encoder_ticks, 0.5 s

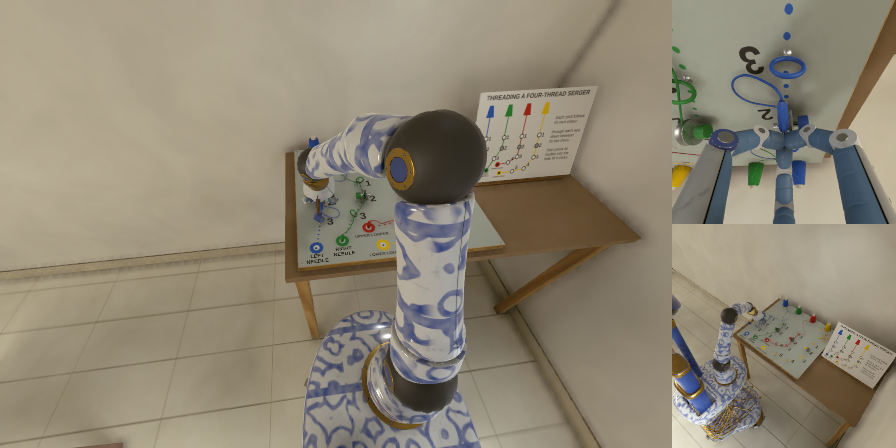R joints -3 21 20 111 -44 30 3, 574 126 831, 48 -6 -87, 55 80 25, 0, tips 0 -7 133, 7 4 133, -6 4 133. Torso joints 367. Base. Head -6 51. Camera 15 143 1385, 62 -7 -78, -11 -99 0
2017,2284,2281,3309,1550,2389,2080,0,0,-7,133,7,4,133,-6,4,133,367,0,0,2048,1974,2633

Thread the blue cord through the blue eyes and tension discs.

2030,2289,2300,3308,1535,2394,2096,0,0,-4,131,2,1,130,-3,2,131,368,0,0,2048,1975,2633
